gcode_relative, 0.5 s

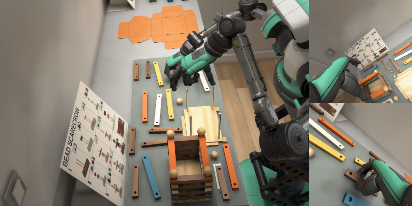R 517 -314 874, 0 1 -100, 100 -3 0, 17, tips 15 31 124, 24 63 125, 6 63 125, -10 40 64, -20 35 60. L 476 192 1237, 0 0 -100, -100 0 0, 96, tips 15 12 123, 23 -106 124, 6 -106 125, -10 -40 66, -21 -39 60. Base. Camera 553 983 1886, 5 -74 -67, -100 2 -10

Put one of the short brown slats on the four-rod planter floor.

T1 G91 G1 X-22.0 Y81.8 Z73.3 A-0.1 B-0.1 C19.0 S2.0
